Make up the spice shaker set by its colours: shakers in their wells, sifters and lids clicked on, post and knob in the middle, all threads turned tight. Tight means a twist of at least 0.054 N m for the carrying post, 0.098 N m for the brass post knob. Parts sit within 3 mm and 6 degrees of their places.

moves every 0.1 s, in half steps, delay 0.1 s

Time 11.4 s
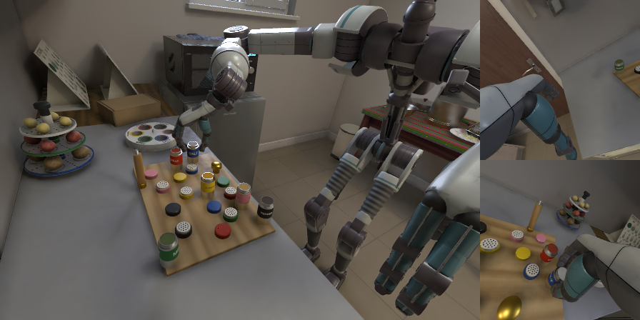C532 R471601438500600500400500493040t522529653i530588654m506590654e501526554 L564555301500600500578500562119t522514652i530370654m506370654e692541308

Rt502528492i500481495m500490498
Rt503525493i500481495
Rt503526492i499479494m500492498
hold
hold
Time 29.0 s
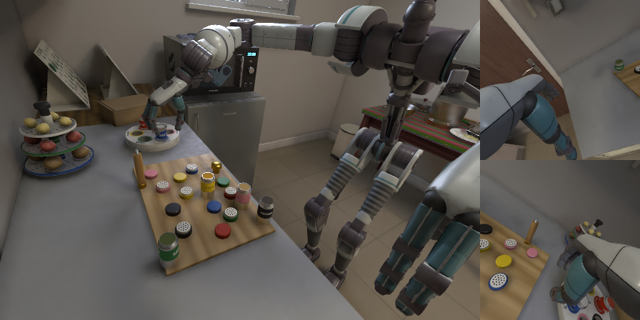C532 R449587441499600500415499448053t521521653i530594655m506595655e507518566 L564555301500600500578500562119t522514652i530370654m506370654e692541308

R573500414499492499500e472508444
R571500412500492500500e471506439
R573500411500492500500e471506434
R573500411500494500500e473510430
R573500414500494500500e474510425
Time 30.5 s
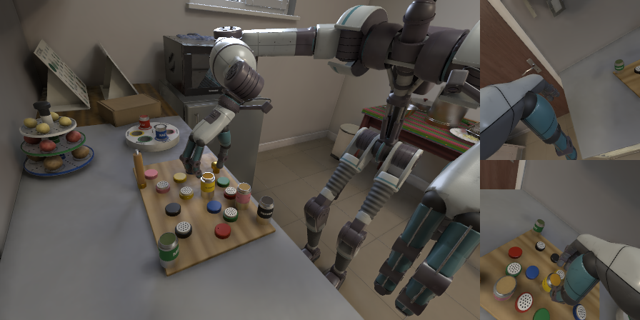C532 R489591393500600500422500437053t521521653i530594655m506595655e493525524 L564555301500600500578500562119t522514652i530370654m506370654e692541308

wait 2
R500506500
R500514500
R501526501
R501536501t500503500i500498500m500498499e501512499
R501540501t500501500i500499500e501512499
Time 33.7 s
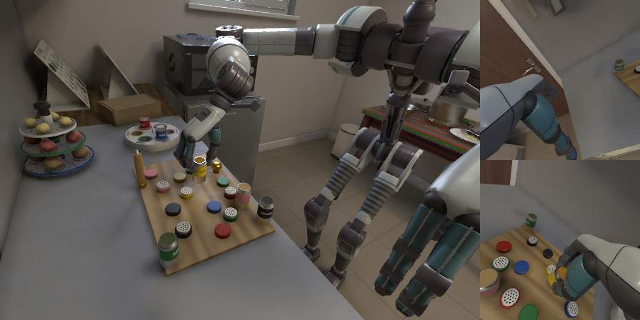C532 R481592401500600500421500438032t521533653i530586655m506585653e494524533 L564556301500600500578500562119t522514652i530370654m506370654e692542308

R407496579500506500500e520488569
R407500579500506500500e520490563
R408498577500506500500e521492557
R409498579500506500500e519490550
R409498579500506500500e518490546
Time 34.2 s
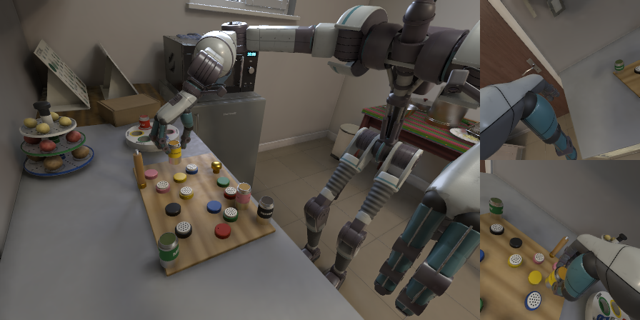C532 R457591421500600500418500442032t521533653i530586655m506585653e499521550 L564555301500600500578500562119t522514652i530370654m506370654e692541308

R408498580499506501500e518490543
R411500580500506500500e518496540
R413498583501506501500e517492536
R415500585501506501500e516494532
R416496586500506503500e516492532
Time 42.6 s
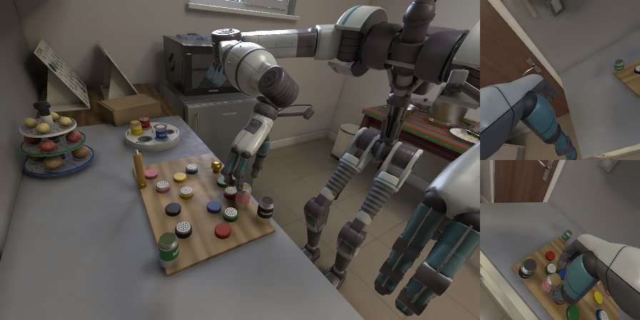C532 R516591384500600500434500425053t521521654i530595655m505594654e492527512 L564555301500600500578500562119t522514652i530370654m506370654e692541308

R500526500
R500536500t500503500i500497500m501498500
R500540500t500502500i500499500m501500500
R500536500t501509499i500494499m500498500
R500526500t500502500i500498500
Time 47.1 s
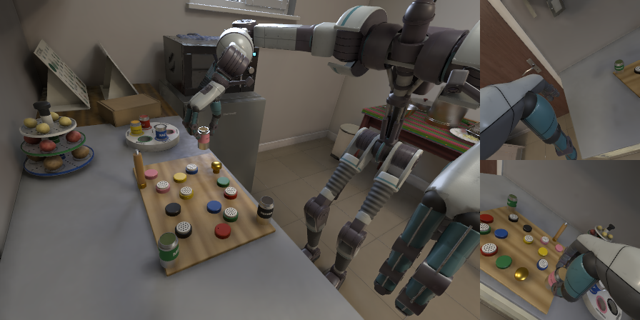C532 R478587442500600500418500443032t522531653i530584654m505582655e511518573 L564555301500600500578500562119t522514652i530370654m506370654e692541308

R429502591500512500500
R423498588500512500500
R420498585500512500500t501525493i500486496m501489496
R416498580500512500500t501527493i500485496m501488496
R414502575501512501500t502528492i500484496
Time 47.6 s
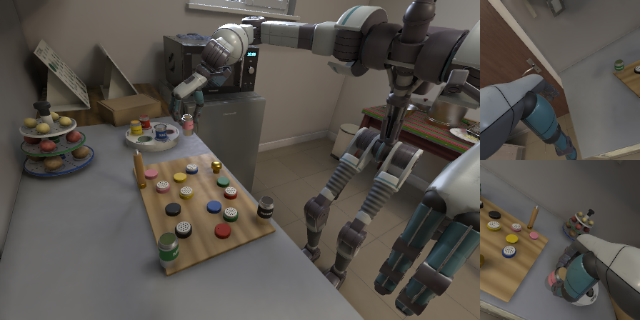C532 R459587465500600500413500451031t521531653i530584654m505581654e521514586 L564555301500600500578500562119t522514652i530370654m506370654e692541308

R414506563501510501500
R426518552501510501500
R442526537
R464530523
R483524511
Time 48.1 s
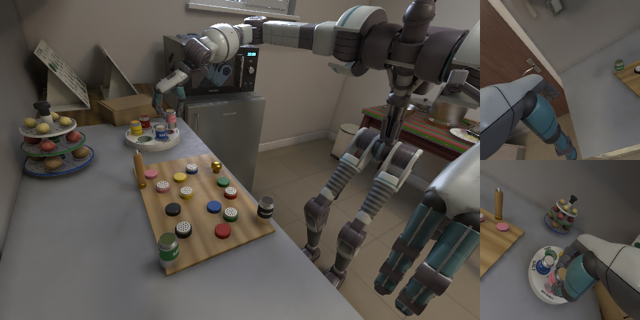C532 R440590480500600500409500459031t521531653i530584654m505582655e523514588 L564555301500600500578500562119t522514652i530370654m506370654e692541308

R494516503500502500500t501525493i499486496
R500508500t501519495i499490497m501490496
hold
hold
R500500500
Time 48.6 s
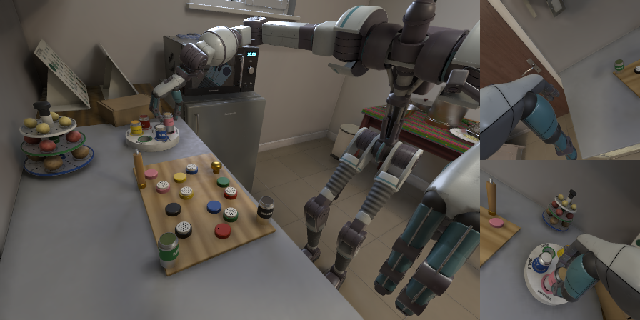C532 R438594481500600500409500460032t521530653i530584654m506582655e522515588 L564555301500600500578500562119t522514652i530370654m506370654e692541308

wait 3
R499504499
R497508500
R497512500
R500512500
R500510500
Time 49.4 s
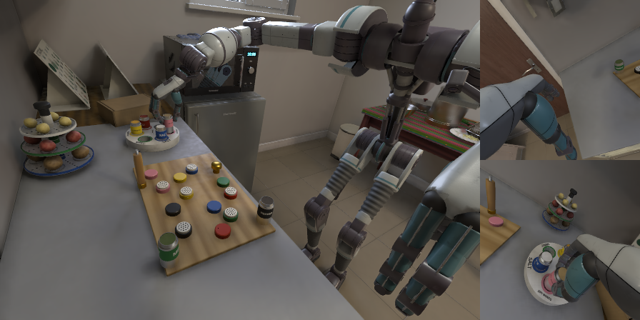C532 R437596481500600500409500460032t521530653i530584654m506582655e522515587 L564555301500600500578500562119t522514652i530370654m506370654e692541308

R500506500
hold
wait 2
R500504500
R501510499
R501518499
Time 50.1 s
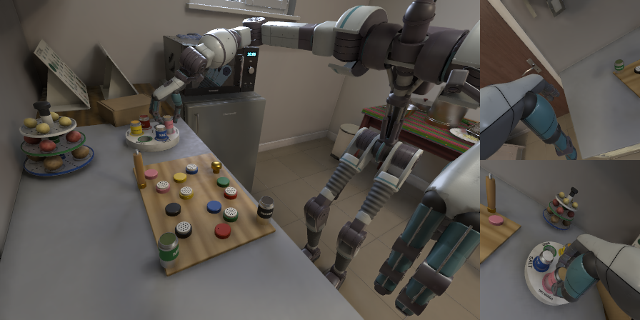C532 R437597481500600500409500460032t521530653i530584654m506582655e522516587 L564555301500600500578500562119t522514652i530370654m506370654e692541308

R500520500
R500516500
R500510500t501515497i500492498m500493497
R500504500t500505499i500497499m500497499
Rt500500499i500501500m500501500
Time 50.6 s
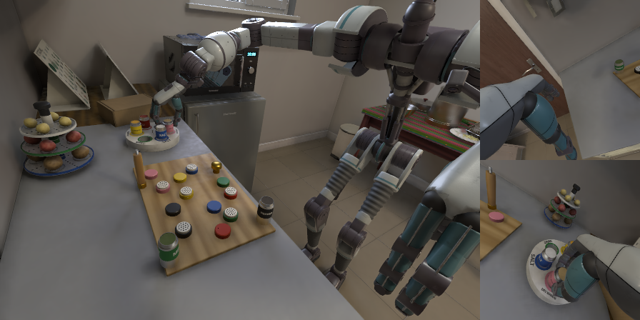C532 R437601481500600500409500460032t521530653i530584654m505582654e521516586 L564555301500600500578500562119t522514652i530370654m506370654e692541308

Rt500500499
Rt501500500i500501500m500501500
Rt500500501i500501500m500501500
Rt500498500i500503500m500503500
Rt500498500
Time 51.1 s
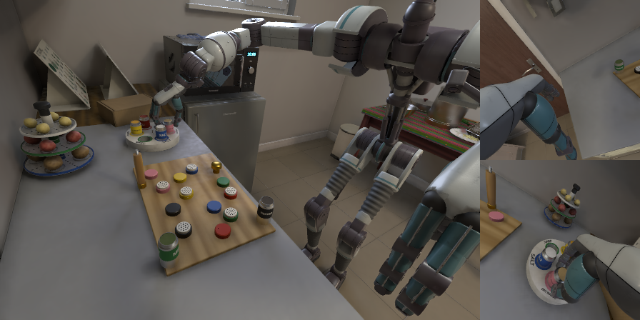C532 R437601481500600500409500460036t522528653i530586654m505583655e521517586 L564555301500600500578500562119t522514652i530370654m506370654e692541308

Rm500502500
Rt500500501m500504500
R500498500t500499500i500502500m500505500
R500488500t500496500i500506501m500507500
R500472497t500495500m501506500
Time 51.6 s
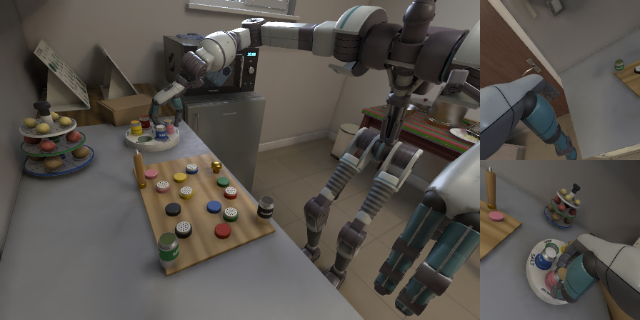C532 R437601481500600500409500460044t521526653i530589654m505590655e521517586 L564555301500600500578500562119t522514652i530370654m506370654e692541308

R506450486500498500500
R514438468500496500500
R526444437500492500500e482492481
R536462412500488500500e469498463
R541482394500484500500e459504450
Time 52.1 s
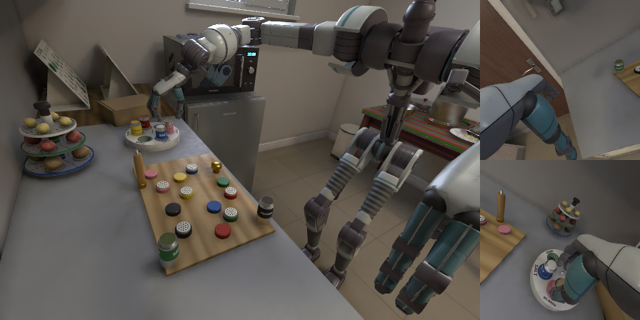C532 R441589473500600500410500456053t521521653i530594655m506595655e520515585 L564555301500600500578500562119t522514652i530370654m506370654e692541308

R539496390500484500500e455508443
R537500390500484500500
R535500391500484500500
R534500389500484500500
R532500388500484500500
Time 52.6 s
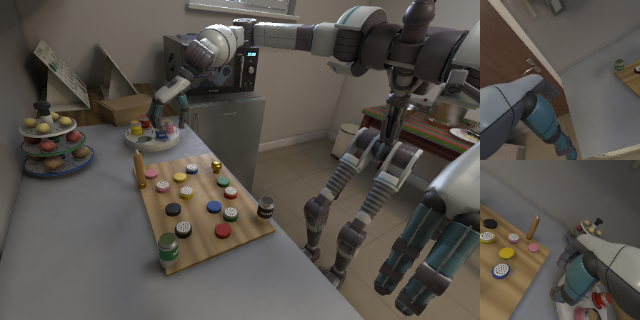C532 R450588445500600500417500444053t521521653i530594655m506595655e510517571 L564555301501600500578500562119t522514652i530370654m506370654e692542308

R531500387499484499500e458508419
R530500385499484499500e459504415
R527500385500484500500e462506412
R525502386500484500500e465510407
R524500388499484501500e470510405
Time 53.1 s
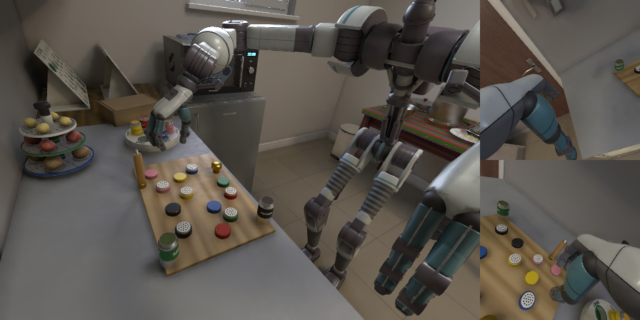C532 R458588417501600501426501433053t521521653i530594655m506595655e499519550 L564555301501600500578500562119t522514652i530370654m506370654e692541308

R525500386499484501500e474508407
R525500386499484501500e477508404
R523500386499484501500e481508400
R523500386500484500500e485508399
R523500386500484500500e490506398
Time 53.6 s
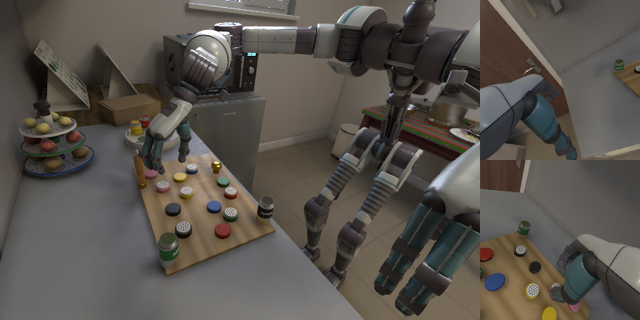C532 R464588388500600500436500423053t521521653i530594655m506595655e492521525 L564555301501600500578500562119t522514652i530370654m506370654e692541308

R524502385499484501500e494506396
R524502385499486501500e499508400
R525500386497486500500e504506398
R525500389497484500500e508506400
R524500393499484501500e512504401
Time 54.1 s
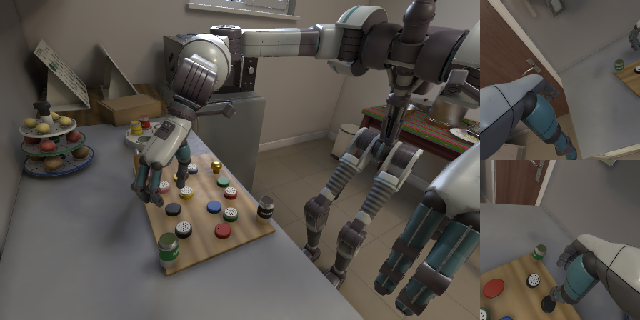C532 R470588359501600500447501415053t521521653i530594655m506595655e491523498 L564555301501600500578500562119t522514652i530370654m506370654e692541308

R522502400499486501500e515506404
R520506416499490501500e516506420
R517510436499492501500
R510512461
R504512480
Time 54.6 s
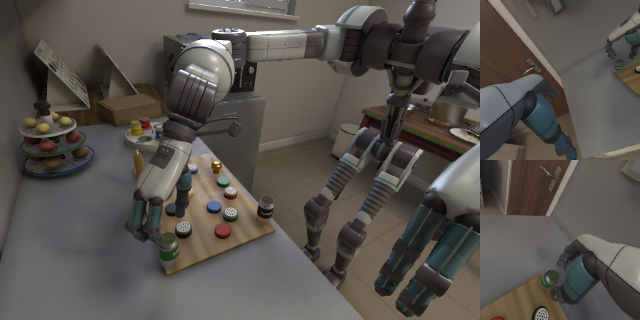C532 R475589337500600501456501410053t521521653i530594655m506595655e495524476 L564556300501600500578500562119t522514652i530370654m506370654e692541308

R500508494
R501504499
hold
hold
hold
hold
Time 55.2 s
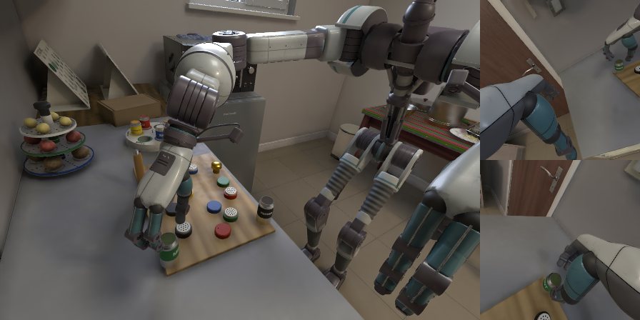C532 R476591336500600500456500410053t521521653i530594655m506595655e496525474 L564555301500600500578500562119t522514652i530370654m506370654e692541308

R499506499
R499514499
R500526500
R499534501t500504500i500497500m500498500
R500538500t500502500i500499500m500499500
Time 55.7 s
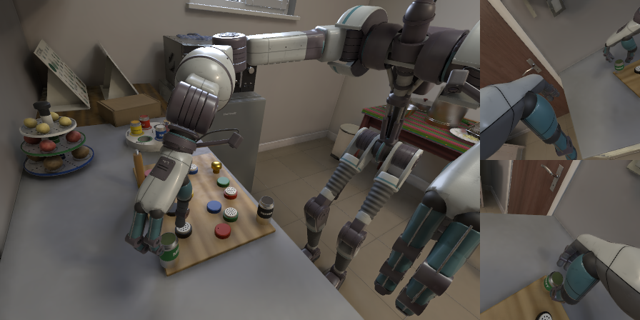C532 R476594335500600500456500410053t521521653i530594655m506595655e496527473 L564555301500600500578500562119t522514652i530370654m506370654e692541308

R500536500t500508499i499495499m500498499
R500526500t500502500i500498500m500498500
R497516500t500501500i500498500m500499500
Rt501507499i500495499m500497500
R500504500t500499500i499500500
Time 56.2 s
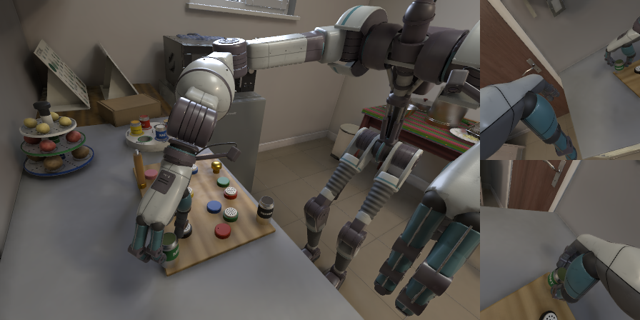C532 R475601335500600500456500410044t521526653i530590655m506592654e497531473 L564555301500600500578500562119t522514652i530370654m506370654e692541308

Rt500498500i500502500
Rt500498500i500501500m499498500
Rt500499500m499495500
Ri500501500
Ri500501500m500495500
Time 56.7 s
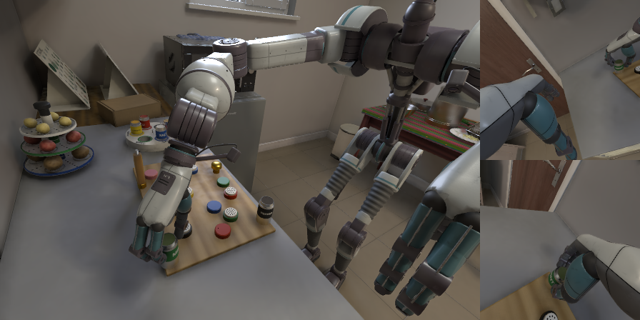C532 R476601335500600500456500410041t521527653i530589654m505587654e497531473 L564555301500600500578500562119t522514652i530370654m506370654e692541308

Rm500495500
Ri500501500m500495500
Rm500495500
Rm501500500
Rt501512498i500493499m501498499
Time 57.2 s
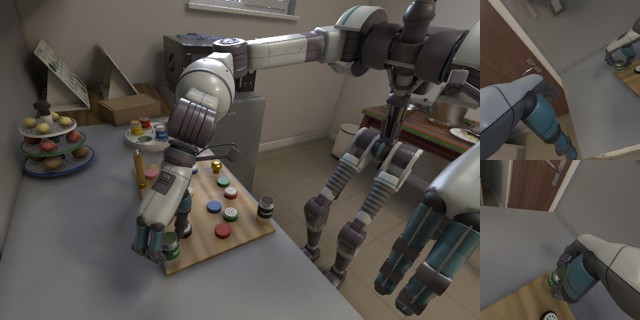C532 R476601335500600500456500410039t522526653i530591654m505580655e497531473 L564555301500600500578500562119t522514652i530370654m506370654e692541308

Rt501521496i500487498m500495498
Rt500513498i500493499m500496498
Ri500495499m500493497
Rt500513497i500493498m501492497
Rt501517496i500491498
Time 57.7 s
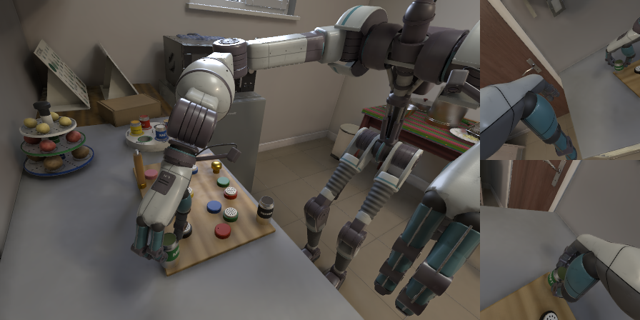C532 R476601335500600500456500410033t522530653i530586654m506582654e497531473 L564555301500600500578500562119t522514652i530370654m506370654e692541308

hold
R500498500t501519495i500490498m500489497
R500494500e499490501
R501488501
R500480503
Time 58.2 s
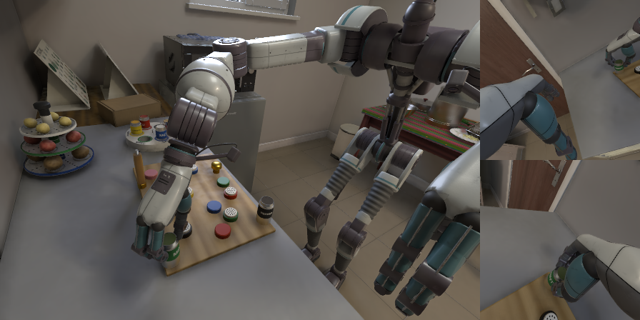C532 R476601335500600500456500410032t522531653i530585654m505581655e497531473 L564555301500600500578500562119t522514652i530370654m506370654e692541308

R501472510
R502460534
R503456562
R499466591t501521495i499489497e478478591
R496480607t501524494i499487497m501489496e481482605
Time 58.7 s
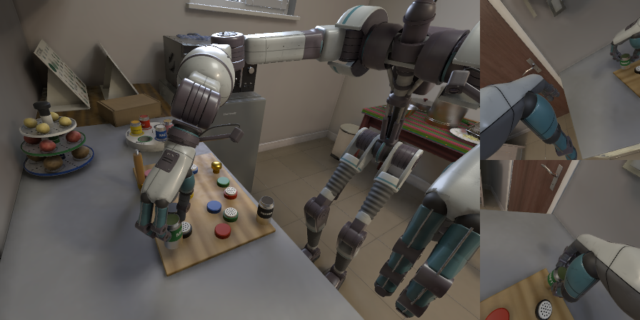C532 R476593344499600500456500410032t522531653i530585654m505581655e494527480 L564556300500600500578500562119t522514652i530370654m506370654e692541308

R490490616t501527492i499485496m501488495e485488613
R487496616t501528492i500484496m501487495e490490613
R480500614
R473498612
R466498613
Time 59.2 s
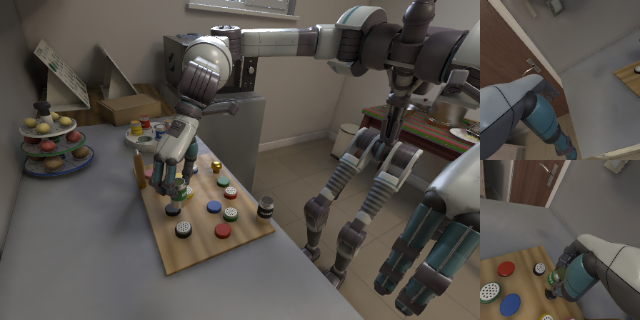C532 R473591372499600499456499410031t522531653i531584654m506581655e491524508 L564555301500600500578500562119t522514652i530370654m506370654e692542308

R461498610e510488599
R455498607e514484594
R451498606e517486588
R448498603e520490583
R444498601t501522494i499489497m501489496e521492579
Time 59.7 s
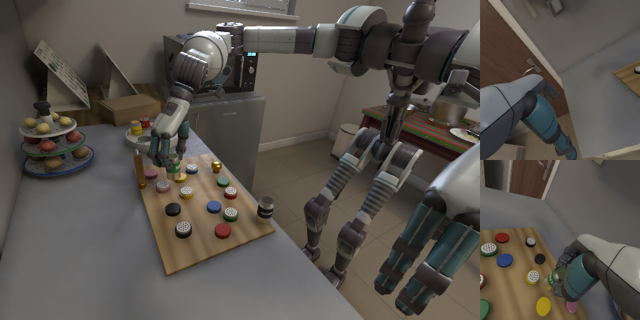C532 R462590400500600500456499410031t522531653i531584654m506581655e494522533 L564555301500600500578500562119t522514652i530370654m506370654e692541308

R440496600t501519496i499491498m500490497e521492570
R438500598t501519495e522494564
R436496595e522492559
R434498597t501521495i499489497m501490496e521494552
R433496595t502524493i499487496m501489495e522494550
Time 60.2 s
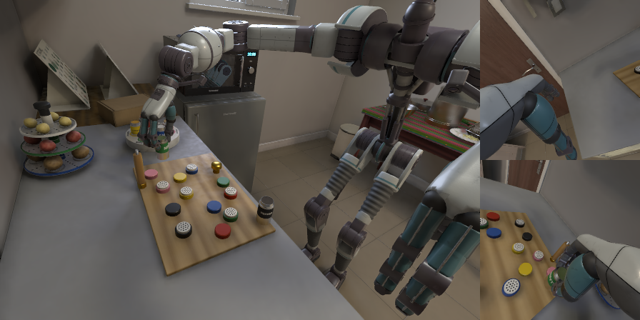C532 R446590424500600500456500410032t522531653i530585654m505581655e499520551 L564555301500600500578500562119t522514652i530370654m506370654e692541308

R433496595t502527492i500485496m501488495e520498542
R433498592t502528492i500485496m501487495e518496537
R433500592e516496532
R434500588
R442504581
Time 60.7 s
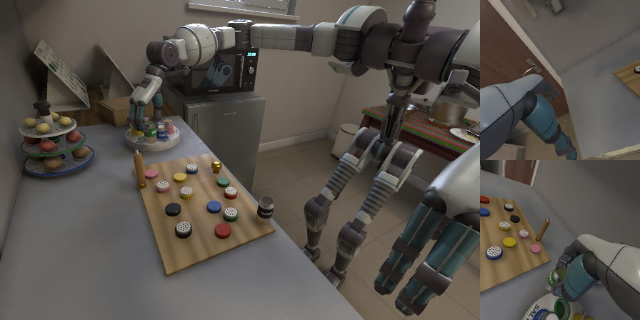C532 R429589448500600500456500410031t522531653i530584654m505580655e505519562 L564556301500600500578500562119t522514652i530370654m506370654e692541308

R452512566
R466522551
R481522529
R490518512t501526493i499487497m501489496
R497510503t500519495i500491498m501491496
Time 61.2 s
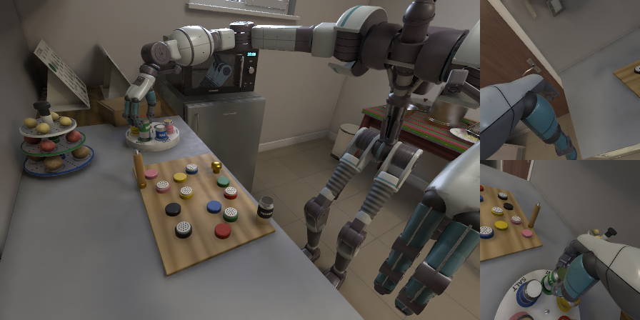C532 R420593461500600500456500410031t522531653i530584654m505580655e507520566 L564555301500600500578500562119t522514652i530370654m506370654e692541308

R500504500
hold
hold
R500500500
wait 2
R499504499
R497508497
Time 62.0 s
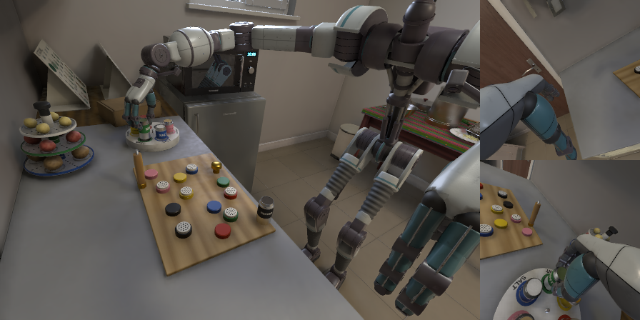C532 R420594462500600500456500410032t522531653i530585654m506581654e507521566 L564555301500600500578500562119t522514652i530370654m506370654e692541308

R499512499
R499512499
R500510500
R500506500
hold
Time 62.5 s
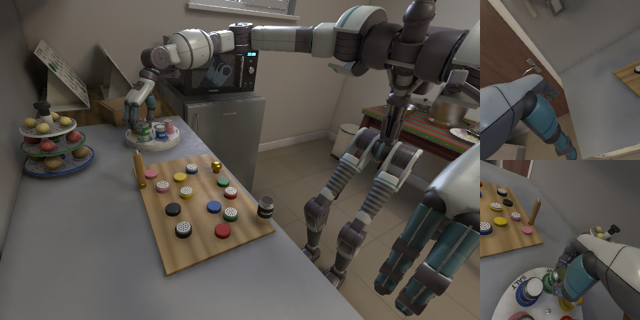C532 R419597461500600500456500410032t522531653i530585654m506581654e506522565 L564555301500600500578500562119t522514652i530370654m506370654e692541308

hold
hold
R501506501
R501512501
R501518501
R500518500
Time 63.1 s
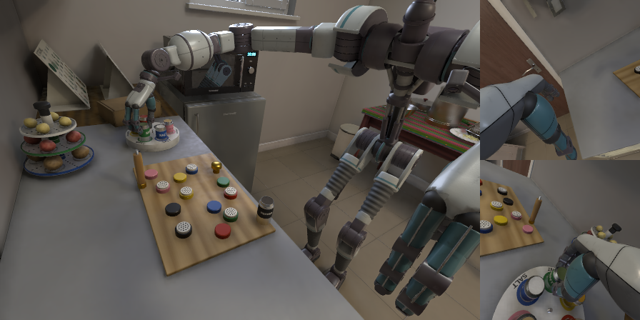C532 R420598461500600500456500410032t522531653i530585654m506581654e506522565 L564555301500600500578500562119t522514652i530370654m506370654e692541308

R500514500e497498497
R500510500t501515497i499493498m501492497
Rt500505499i500497499m500497499
Rt500499500i500501500m500501500
hold
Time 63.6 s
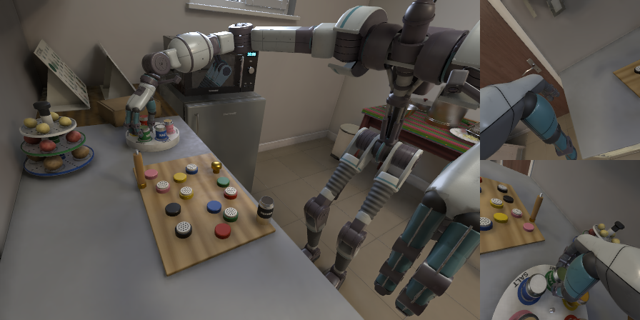C532 R420601461500600500456500410033t522529653i530585654m506581655e506522564 L564555301500600500578500562119t522514652i530370654m506370654e692542308

Ri500501500m500501500
Rt500500499i500501500m500501500
Rt500498500i500503500m500503500
Rt500497500i500503500m500503500
R500498500i500502500
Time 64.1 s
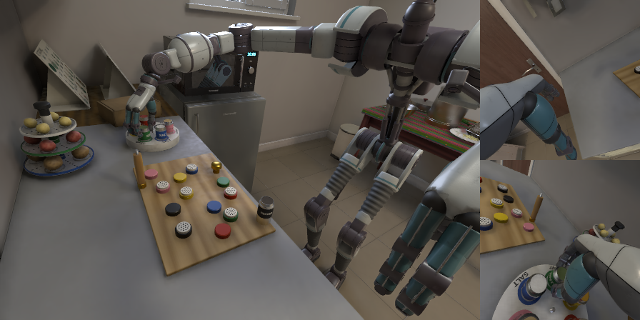C532 R420601461500600500456500410039t522527653i530588654m505584655e506522564 L564555301500600500578500562119t522514652i530370654m506370654e692542308

R500488500t500496500i500505500m500507499
R503472497t500495500i500507500m500509499
R513450488i500505500m500507500
R529436476i499501500
R554442455500498500500
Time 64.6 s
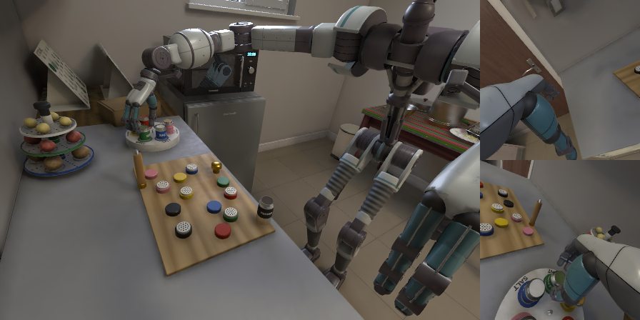C532 R421594460500600500456500410053t521522653i530595654m505594654e506521565 L564555301500600500578500562119t522514652i530370654m506370654e692542308

R576462438e501484504
R588482427e497488497
R591494424500498500500e495494491
R593502424500496500500e492500486
R593502424e488502478
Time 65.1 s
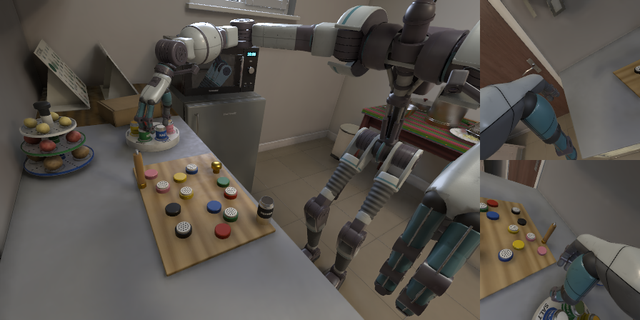C532 R441587444499600500457500410053t522521653i529594654m505594654e507518566 L564555301500600500578500562119t522514652i530370654m506370654e692541308

R593502424e488504478
R592500423499498499500e484502471
R591500424499496499500
R592500423
R592502426
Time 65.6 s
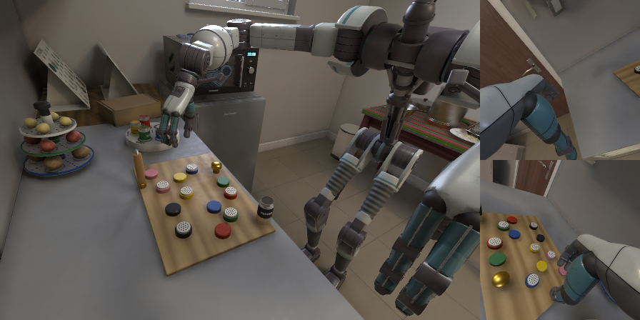C532 R465588425500600500459500409053t522521653i529594654m505594654e503518560 L564555301500600500578500562119t522514652i530370654m506370654e692541308

R593500424500498500500
R593502424501496499500e477506445
R593500424e475504435
R592500423e476506430
R593502424500498500500e477512426
